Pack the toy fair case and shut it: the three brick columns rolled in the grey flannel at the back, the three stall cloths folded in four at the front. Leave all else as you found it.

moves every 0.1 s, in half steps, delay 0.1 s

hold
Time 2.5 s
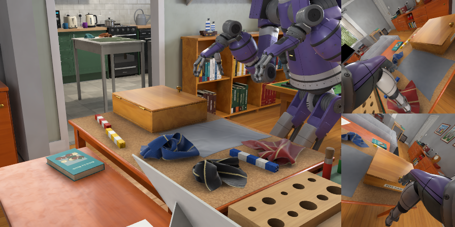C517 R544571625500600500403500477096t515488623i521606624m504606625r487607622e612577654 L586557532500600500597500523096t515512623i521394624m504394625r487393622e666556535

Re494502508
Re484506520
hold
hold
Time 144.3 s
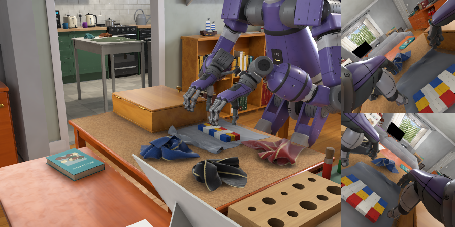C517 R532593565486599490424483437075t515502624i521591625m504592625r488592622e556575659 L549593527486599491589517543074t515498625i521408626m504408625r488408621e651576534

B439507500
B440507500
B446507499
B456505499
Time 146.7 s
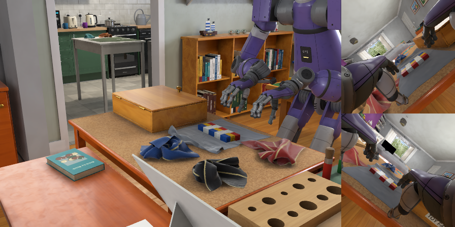C517 R565600585460588474435453441075t515502624i521591625m504592625r488592622e594574688 L585600550461588474580547538074t515498625i521408626m504408625r488408621e699577565

R503526509489498517500 L511526517487500516500
R501526506492498512500e508496513 L508526510492500512500
R501528503496498507500 L506530506494500508500
R499528502498500503500 L501530503e502500518
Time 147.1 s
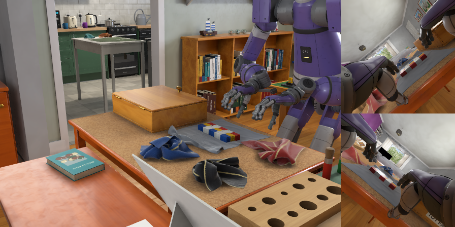C517 R565605586453582468440444443075t515502624i521591625m504592625r488592622e597574691 L587605553453582468575557534074t515498625i521408626m504408625r488408621e703576575

R500532500 L500532500
R500530500 L498528499
R500530500 L500530500
R500524500 L500524500
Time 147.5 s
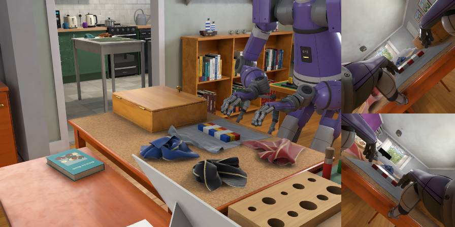C517 R565611586452582468441443443075t515502624i521591625m504592625r488592622e599574691 L587611553452582468575557534074t515498625i521408626m504408625r488408621e703577577

R500518500 L500518500
R500508500
L500504500
hold
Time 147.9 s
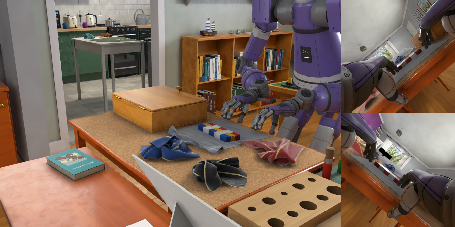C517 R565614586452582468440443443075t515502624i521591625m504592625r488592622e599575690 L587613553452582468575557534074t515498625i521408626m504408625r488408621e702577579

hold
R500506500 L498504499
R500512500 L498510499
R500514500 L498514499
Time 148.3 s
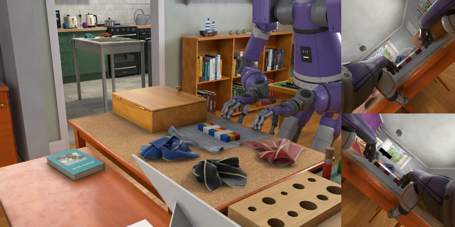C517 R565615586452582468440443443075t515502624i521591625m504592625r488592622e600575690 L587615553452582468575557534074t515498625i521408626m504408625r488408621e702577579

R498514499 L498516499
R498514499 L498514499
R498512499 L498512499
R500508500 L500508500
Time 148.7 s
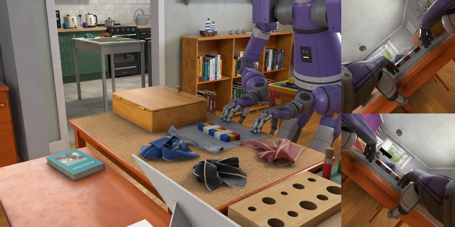C517 R565618586452582468440443443075t515502624i521591625m504592625r488592622e600575689 L586617552452582468575557534074t515498625i521408626m504408625r488408621e701578581

hold
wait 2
R503500502 L502500501
R505500503 L505500503
R510500507 L510500507
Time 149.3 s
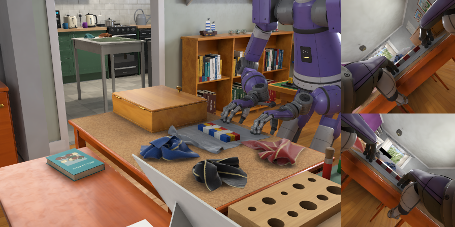C517 R565618586452582468440443443075t515502624i521592625m504592625r488592622e601575690 L587618553452582468575557534075t515498625i521408626m504408625r488408621e701577582

R512500508 L513500509
R513500509 L515500510
R513500509 L513500509
R513500509e499496509 L513500509i500501500
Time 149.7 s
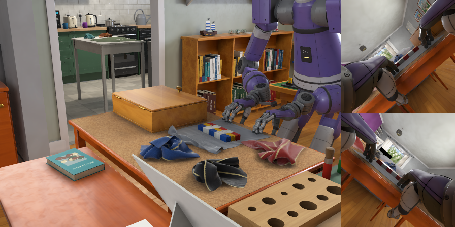C517 R567618588452582468440443443075t515502624i521592625m504592625r488592622e602575691 L589618554452582468575557534075t515498625i521407625m504408625r488408621e704576584

R512500511 L515500510
R512500511 L515500510i499502500
R513500509 L513502509i500501500
R513500509 L513500509
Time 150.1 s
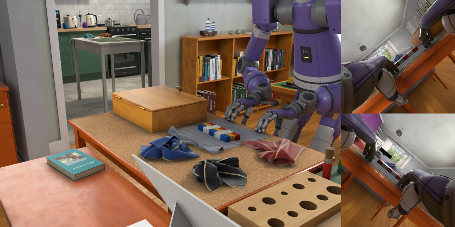C517 R570618590452582468440443443075t515502624i521592625m504592625r488592622e603574693 L592618556453582468575557534074t515498625i521409625m504408625r488408621e706575587

R512500508 L513500509i500499500e513494506
R513500509 L515500510
R513502509 L513500509
R510500507 L512500508e511494502
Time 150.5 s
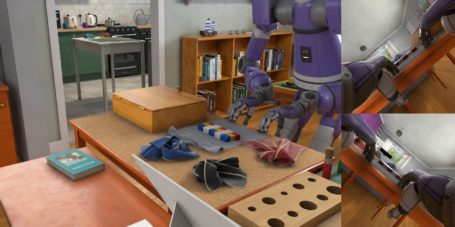C517 R573618592452582468440443443075t515502624i521592625m504592625r488592622e604574695 L595618558452582468575557534075t515498625i521408625m504408625r488408621e709574589

R507500504 L508500506e507496493
hold
R502500501
hold
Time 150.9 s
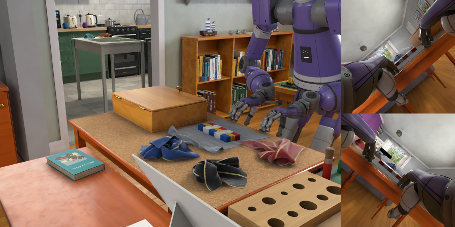C517 R574618592452582468440443443075t515502624i521592625m504592625r488592622e605574695 L596618559453582468575557534075t515498625i521408625m504408625r488408621e710573588

hold
R498498499 L498498499
R497494498 L497494498
R492490494 L492492494
R487490491 L487490491
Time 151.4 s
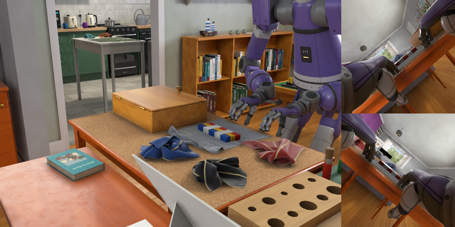C517 R573617592452582468440443443075t515502624i521592625m504592625r488592622e604574695 L596617559452582468575557534075t515498625i521408625m504408625r488408621e710573587

R482492488 L482492488
R478496486 L478494486
R475498483 L473498482
R473500482 L472500481
